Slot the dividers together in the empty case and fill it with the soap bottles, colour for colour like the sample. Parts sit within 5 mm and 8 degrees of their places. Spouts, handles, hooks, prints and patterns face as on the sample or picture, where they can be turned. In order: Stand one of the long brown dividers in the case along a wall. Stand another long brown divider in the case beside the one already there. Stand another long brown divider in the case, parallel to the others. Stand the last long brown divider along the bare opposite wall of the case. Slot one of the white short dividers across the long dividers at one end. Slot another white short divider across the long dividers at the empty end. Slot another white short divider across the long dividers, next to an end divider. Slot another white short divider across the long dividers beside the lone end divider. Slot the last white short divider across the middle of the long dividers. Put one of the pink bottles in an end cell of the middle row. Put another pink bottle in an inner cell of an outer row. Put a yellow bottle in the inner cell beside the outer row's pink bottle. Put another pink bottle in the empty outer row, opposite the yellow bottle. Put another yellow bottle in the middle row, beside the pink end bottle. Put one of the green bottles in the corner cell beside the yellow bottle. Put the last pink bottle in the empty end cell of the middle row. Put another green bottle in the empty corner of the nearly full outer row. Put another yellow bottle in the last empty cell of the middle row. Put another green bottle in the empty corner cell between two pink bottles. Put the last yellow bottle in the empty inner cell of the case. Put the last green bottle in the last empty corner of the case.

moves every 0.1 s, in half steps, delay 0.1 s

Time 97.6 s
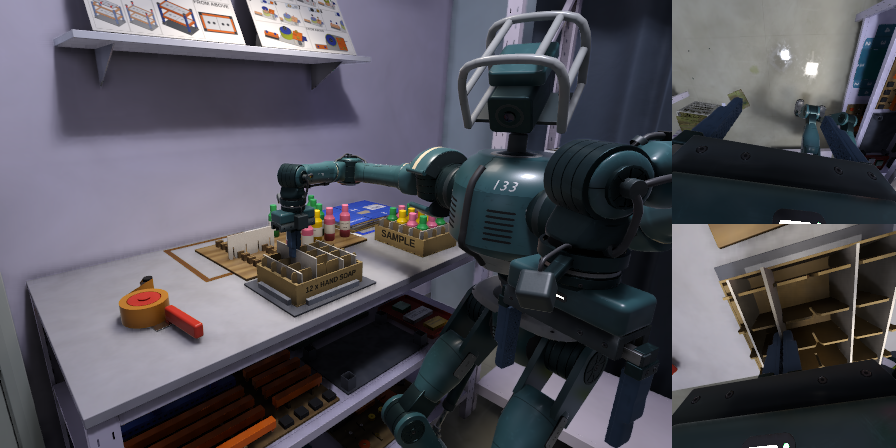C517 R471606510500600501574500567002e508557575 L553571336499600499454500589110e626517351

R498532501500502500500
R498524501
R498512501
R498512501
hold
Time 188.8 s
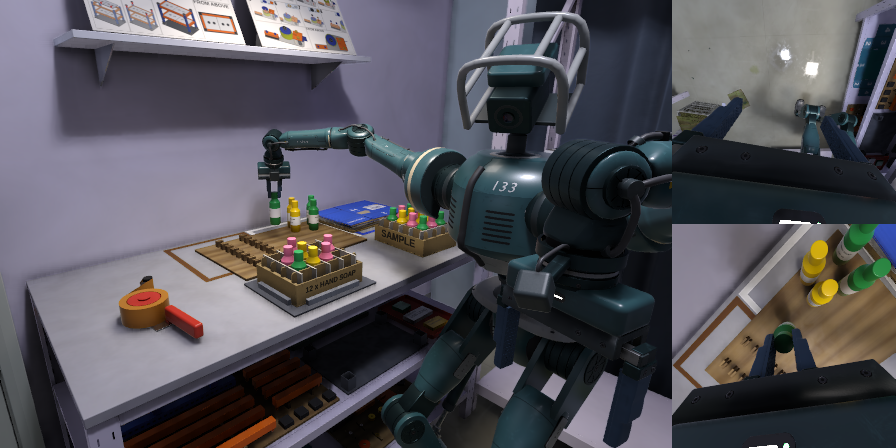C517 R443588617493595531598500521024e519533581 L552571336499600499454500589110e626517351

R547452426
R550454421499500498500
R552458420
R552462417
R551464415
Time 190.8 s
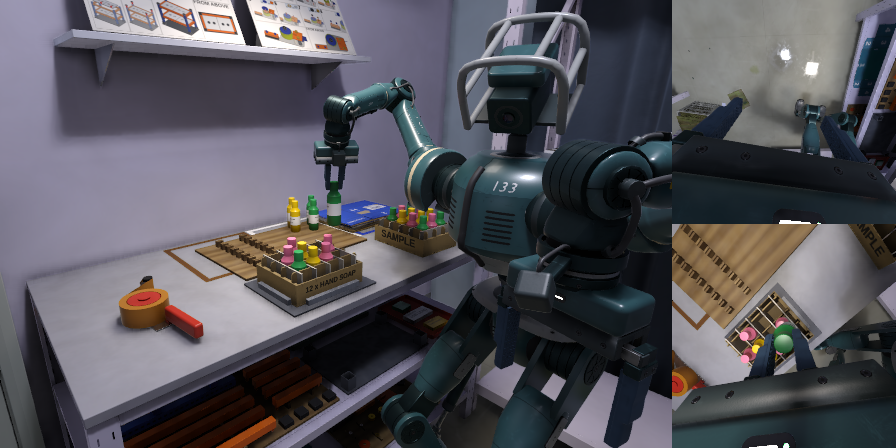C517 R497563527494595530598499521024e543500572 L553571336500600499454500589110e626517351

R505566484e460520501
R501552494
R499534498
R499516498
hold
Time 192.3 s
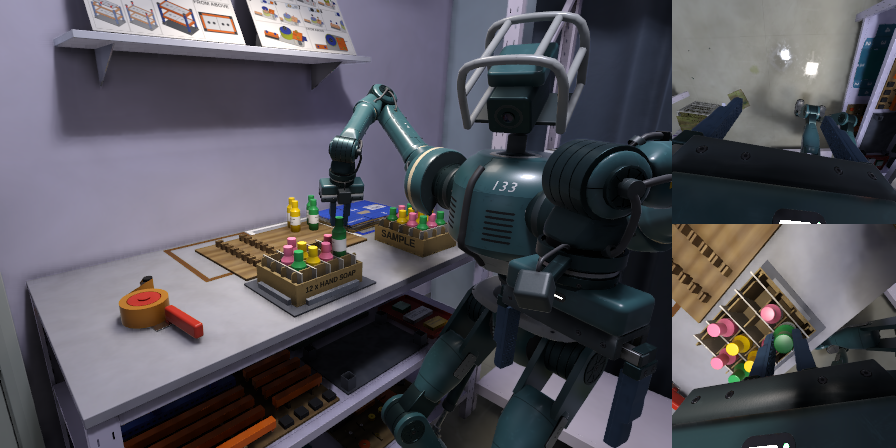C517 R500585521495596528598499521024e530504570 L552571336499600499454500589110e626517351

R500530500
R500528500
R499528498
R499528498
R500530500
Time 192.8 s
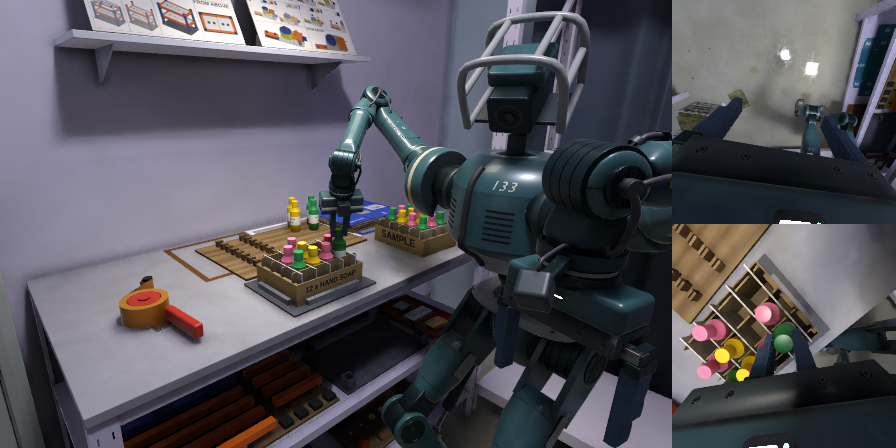C517 R500594521495596528598499521024e526506569 L553571336499600499454500589110e626517351

R500528500
R500524500
R500518500
R500510500
hold
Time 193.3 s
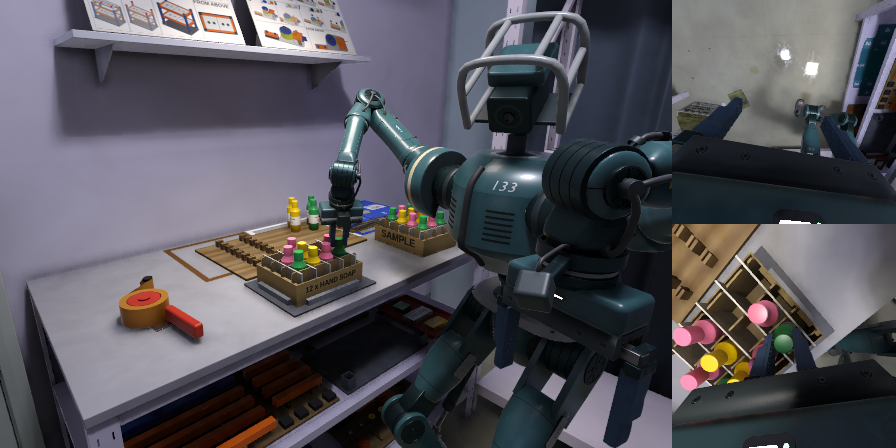C517 R500600521495596528598499521024e522508567 L552571336499600499454500589110e626517351

hold
hold
R500500500
R500504500
R500506500
R500500500
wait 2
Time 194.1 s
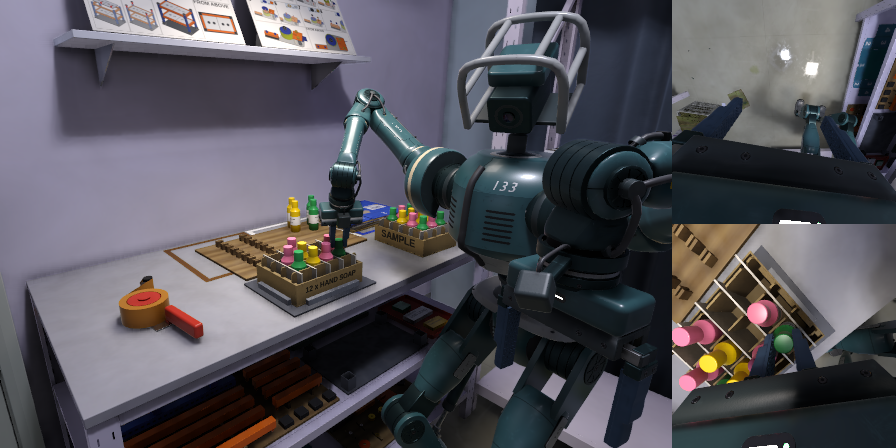C517 R500601521495596529598499521024e521508567 L552571336499600499454500589110e626517351

hold
hold
hold
R500500500500500500511
hold
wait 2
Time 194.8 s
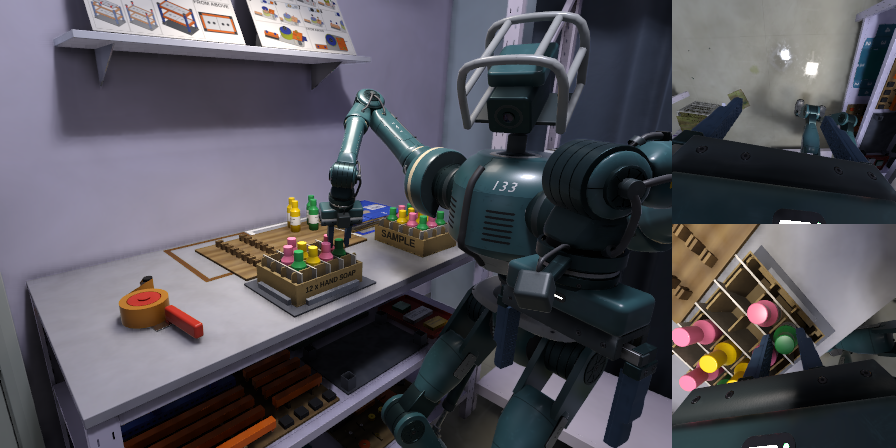C517 R500601521495596528598499521035e521508567 L553571336499600499454500589110e626517351

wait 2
R500482500
R501462502
R499448508
R495444519502500499507
R484450548
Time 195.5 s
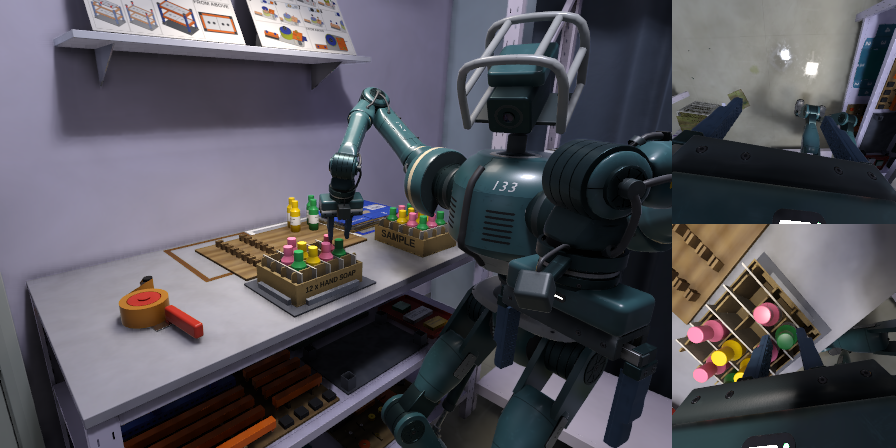C517 R500593522495596528598499521035e526507570 L553571336499600499454500589110e626517351

R473460576e564528560
R468472593e569526553
R466480600e566518540
R464486604e558510526
R464490604e551504517
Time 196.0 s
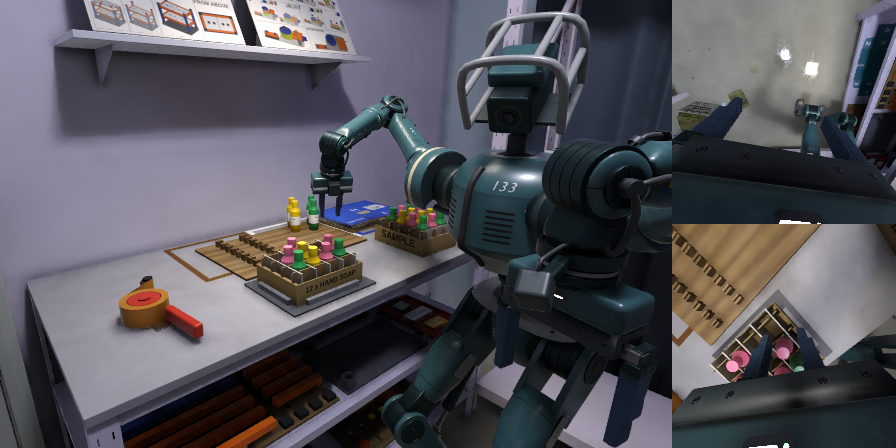C517 R493583542495596528598499521040e543512582 L553571336499600499454500589110e626517351

R464494604e539502511
R462498605e529502508
R462500605
R462502605
R462502605501500502500
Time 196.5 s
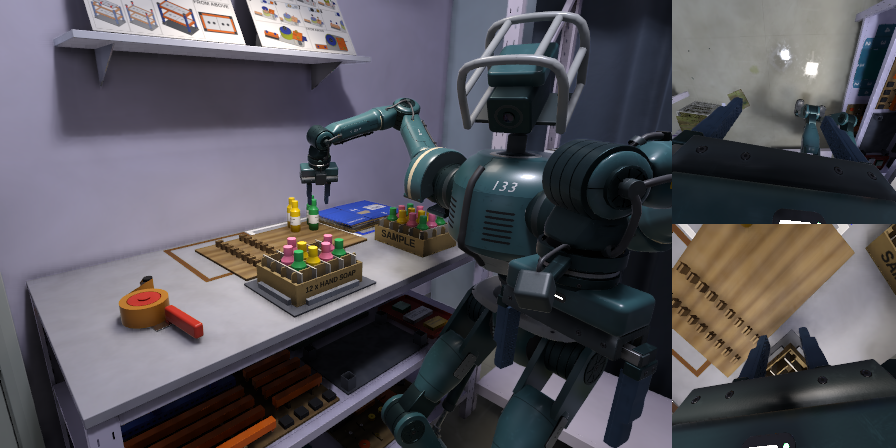C517 R483582570495596529598499522042e552514586 L553571336499600499454500589110e626517351

R464504604
R462506605
R461508603
R461510603
R462510605
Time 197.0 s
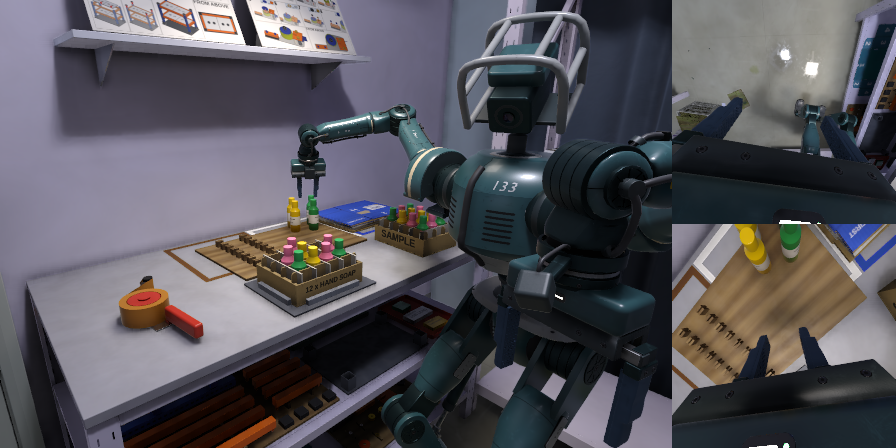C517 R472584599495596529598499522042e550519588 L553571336499600499454500589110e626517351

R464512604
R463516602
R463518597502500503500
R466520587
R476520567
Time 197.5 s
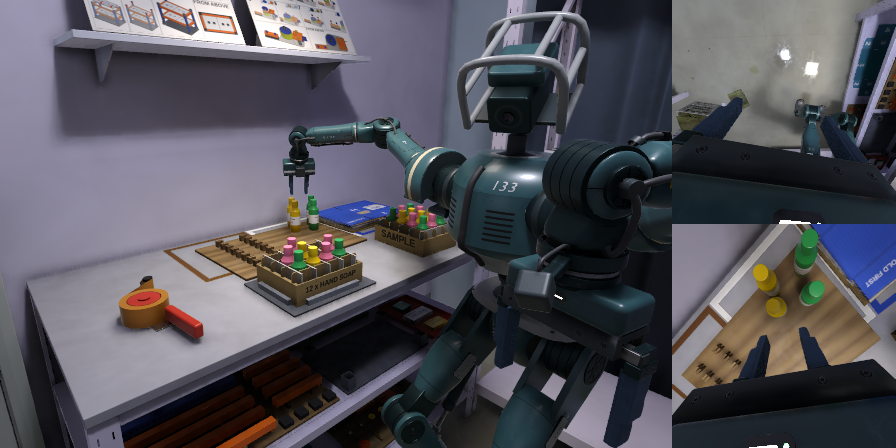C517 R462588626494595529598500522042e538530590 L552571336499600499454500589110e626517351

R486520541
R493512520
hold
hold
hold
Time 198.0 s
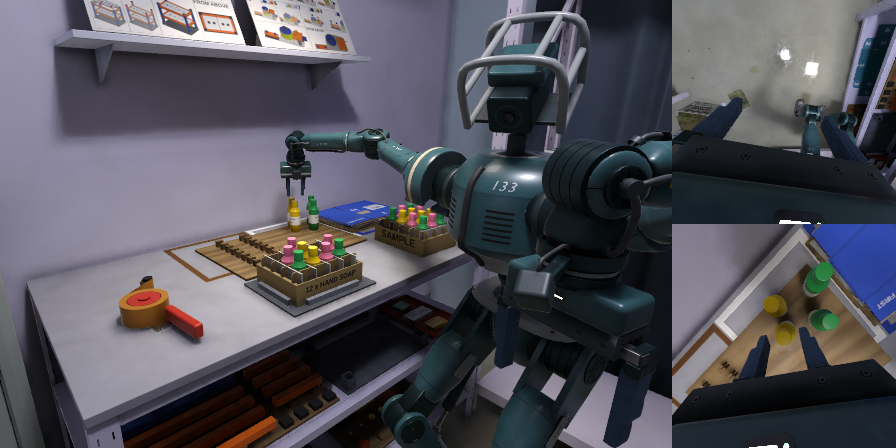C517 R459591636494595530598500522042e531537589 L553571336499600499454500589110e626517351

R497514500
R497528500502500499500
R496536498
R499538498503500500500
R500534500
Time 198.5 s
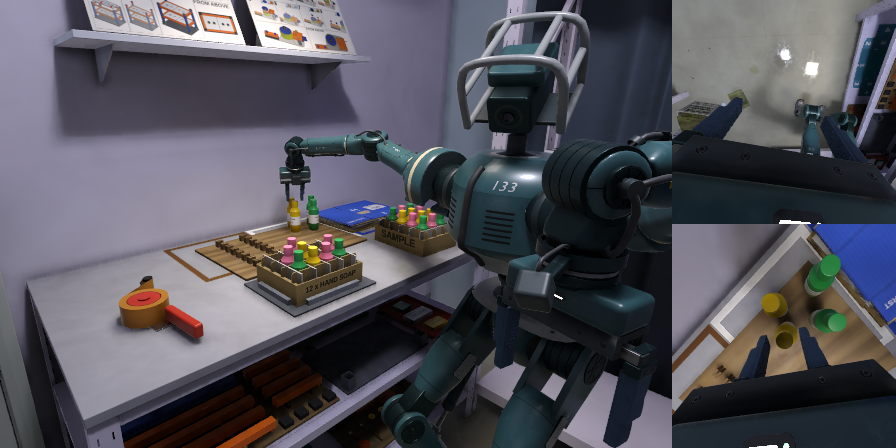C517 R458598636494595531598499522042e531539589 L552571336499600499454500589110e626517351

R500524500500500500500
R499516498
hold
hold
R500498500500500500479
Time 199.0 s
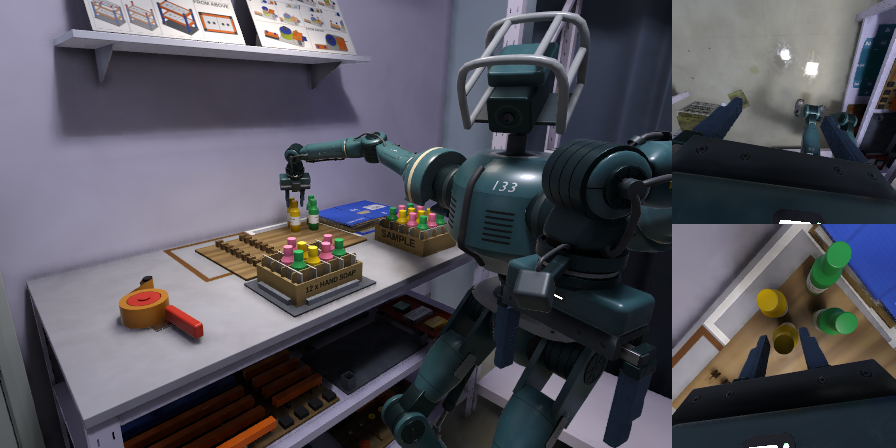C517 R458602636494595532598499522042e530540589 L552571336499600499454500589110e626517351

hold
hold
hold
hold
hold
R500482500500500500496
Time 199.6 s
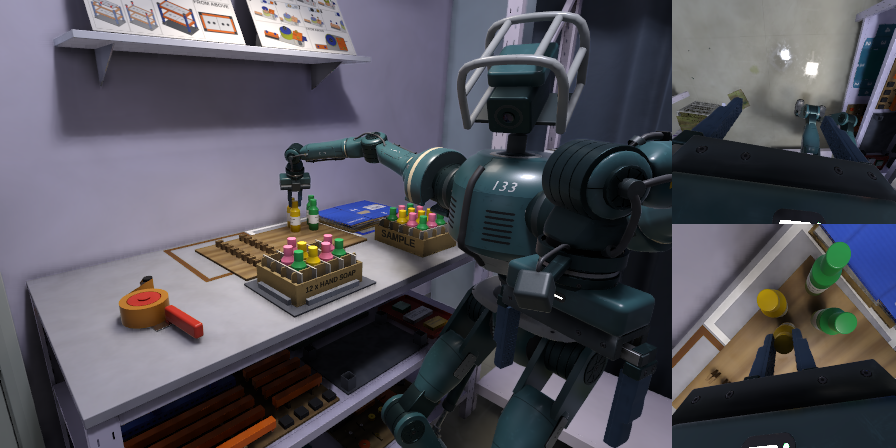C517 R458602636494595532598499522024e530540589 L553571336499600499454500589110e626517351

R502460499
R504440495
R505430484
R509430455e528462501
R516436429
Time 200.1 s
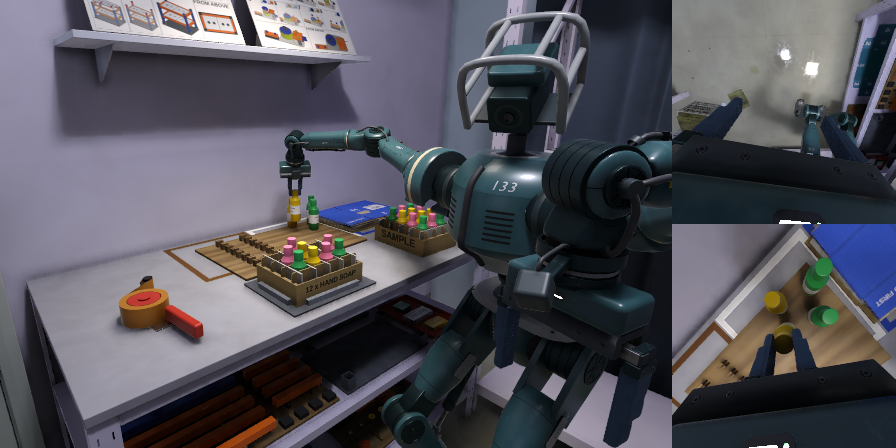C517 R459589633494595532598499522024e532535589 L552571336500600499454500589110e626517351

R521444413
R522452404
R523458399
R523462399
R525466398
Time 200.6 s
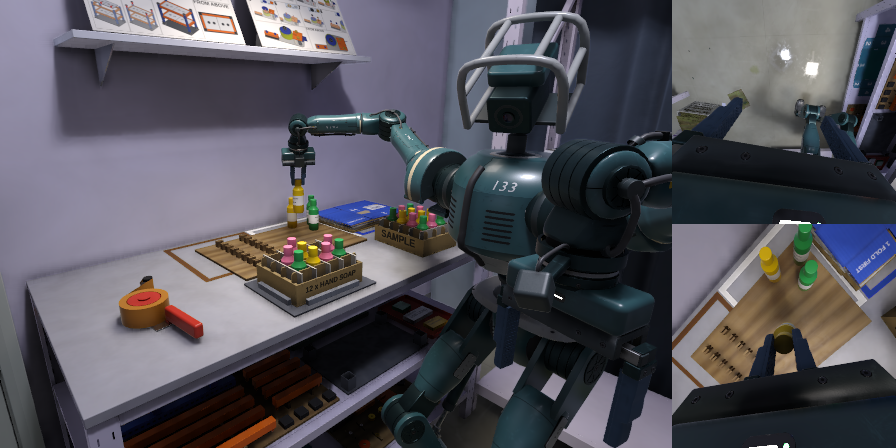C517 R465575608494595532598499522024e543522588 L552571336500600499454500589110e626517351

R523468396
R522472394498500497500e507484492
R524476393
R524478393
R524478393
